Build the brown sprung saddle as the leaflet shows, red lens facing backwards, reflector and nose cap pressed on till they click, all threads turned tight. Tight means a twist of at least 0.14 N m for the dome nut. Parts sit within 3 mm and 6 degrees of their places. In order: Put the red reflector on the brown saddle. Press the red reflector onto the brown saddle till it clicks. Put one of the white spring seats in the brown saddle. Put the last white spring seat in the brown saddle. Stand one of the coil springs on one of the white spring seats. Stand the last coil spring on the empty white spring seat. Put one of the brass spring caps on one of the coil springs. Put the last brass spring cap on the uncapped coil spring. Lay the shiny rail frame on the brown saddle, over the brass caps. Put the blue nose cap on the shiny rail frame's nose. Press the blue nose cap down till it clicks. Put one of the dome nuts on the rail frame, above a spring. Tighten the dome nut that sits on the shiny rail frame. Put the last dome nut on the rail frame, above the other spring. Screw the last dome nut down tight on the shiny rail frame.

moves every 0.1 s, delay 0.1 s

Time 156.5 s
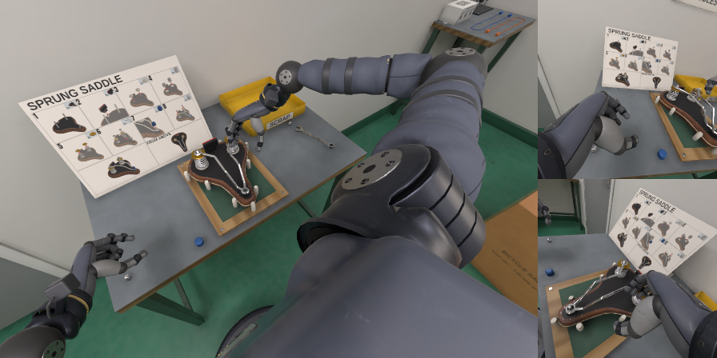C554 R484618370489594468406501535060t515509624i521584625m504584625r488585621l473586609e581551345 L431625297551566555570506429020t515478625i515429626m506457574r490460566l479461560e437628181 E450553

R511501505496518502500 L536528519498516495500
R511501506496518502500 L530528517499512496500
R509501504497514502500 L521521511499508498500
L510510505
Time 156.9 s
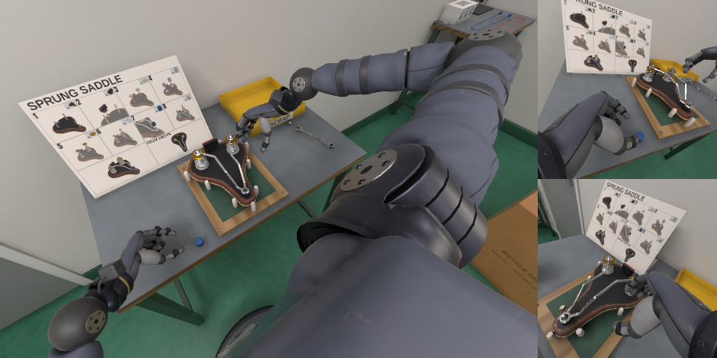C554 R488619372478592467418500557060t515509624i521584625m504584625r488585621l473586609e585544342 L444636304564564542555500416020t515478625i515429626m506457574r490460566l479461560e436628186 E450553

hold
R500500500500500500500
hold
hold
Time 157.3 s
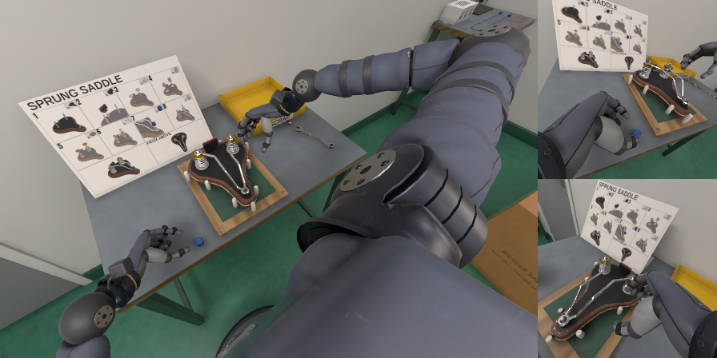C554 R488619372477592467419500558060t515509624i521584625m504584625r488585621l473586609e585544342 L445636304564564542555500416020t515478625i515429626m506457574r490460566l479461560e436628186 E450553

R505500502499508501500 L504508502
R509500504497515502500 L508516504500501500500
R512500505497518503500 L506512503
R512501505497518504500 L502504501
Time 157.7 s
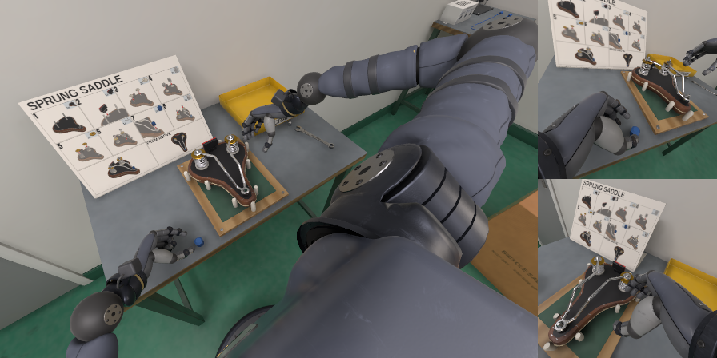C554 R491619374469590469430500572060t515509624i521584625m504584625r488585621l473586609e586539340 L447641305564564541554500416020t515478625i515429626m506457574r490460566l479461560e438629187 E450553

R510501504498517503500e502485495
R508501503498515503500e503490495
R508500503498514503500e506497494
R509500504498515503500e511506491
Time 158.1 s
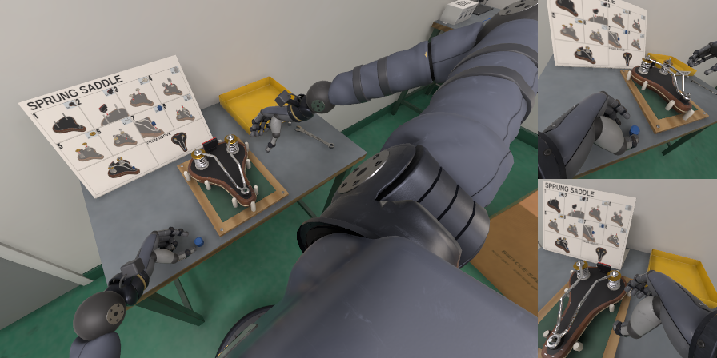C554 R495619376458587475449500586060t515509624i521584625m504584625r488585621l473586609e588534337 L447641305564564541554500416020t515478625i515429626m506457574r490460566l479461560e438629187 E450553

R509500504498515504500e514511489
R510501504498517504500 L500500500
R511501504499518504500
R510501504499519504500
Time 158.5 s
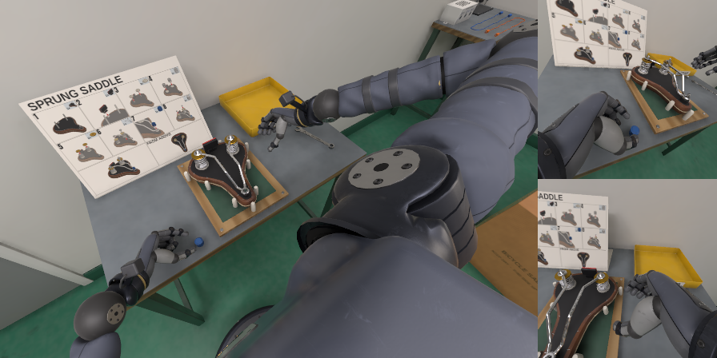C554 R499620378448584485471500596060t515509624i521584625m504584625r488585621l473586609e594540332 L447641305564564541554500416020t515478625i515429626m506457574r490460566l479461560e438629187 E450553

R510500504499519505500
R511500504500518505500
R511501504500518504500
R510501504500519504500
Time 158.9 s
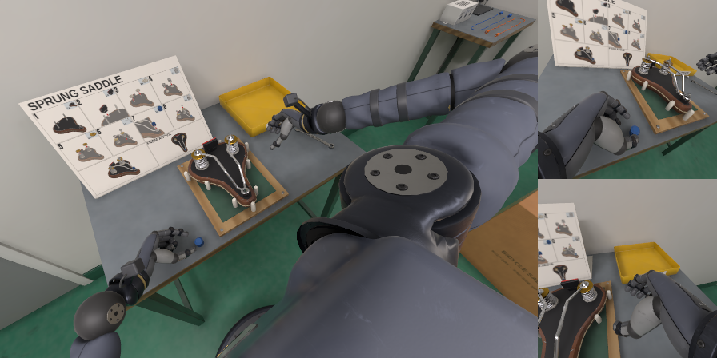C554 R503620380440580500499499600060t515509624i521584625m504584625r488585621l473586609e598544328 L447641305564564541554500416020t515478625i515429626m506457574r490460566l479461560e438629187 E450553

R510501504501519504500
R510501504501518504500e502510498
R510501504501518505500
R510501504501519505500
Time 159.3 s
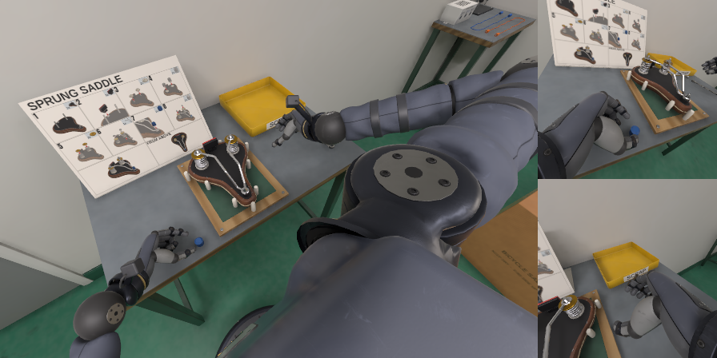C554 R508619383437576518526499596060t515509624i521584625m504584625r488585621l473586609e599548327 L447641305564564541554500416020t515478625i515429626m506457574r490460566l479461560e438629187 E450553

R509501503501519504500
R509501503502518504500
R509501503502518504500
R509502504502518503500
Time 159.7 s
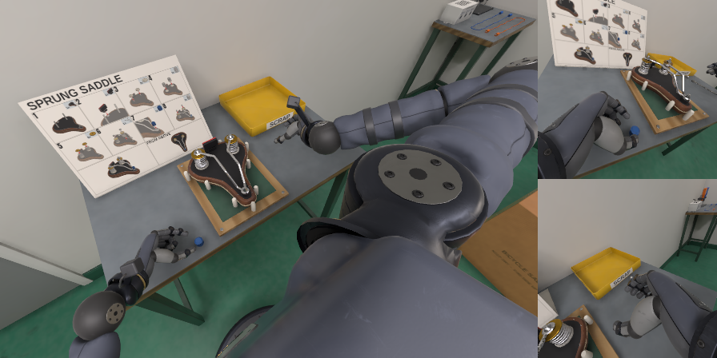C554 R512620385440571537552499585060t515509624i521584625m504584625r488585621l473586609e596549331 L447641305564564541554500416020t515478625i515429626m506457574r490460566l479461560e438629187 E450553

R508501504502518503500
R507501503502516503500e492510507
R506501503501512503500e498518501 Le500501500
R505500502501510502500e501519497
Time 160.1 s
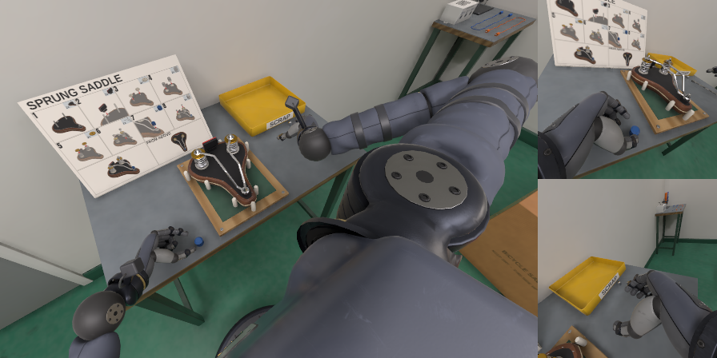C554 R516620387448567552570500571060t515509624i521584625m504584625r488585621l473586609e593554334 L447640305564564541554500416020t515478625i515429626m506457574r490460566l479461560e438629187 E450553

R503500501501506501500e500512499
hold
hold
hold
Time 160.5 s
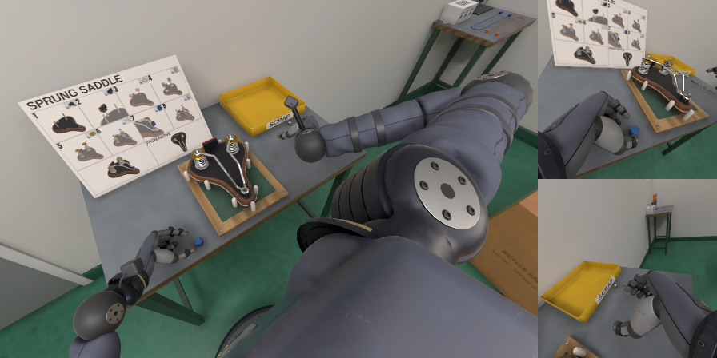C554 R516620388450566556574500567060t515509624i521584625m504584625r488585621l473586609e593557334 L447641305564564541554500416020t515478625i515429626m506457574r490460566l479461560e438629187 E450553

L506509504
L511518508
L511520507
L506515504500499500500
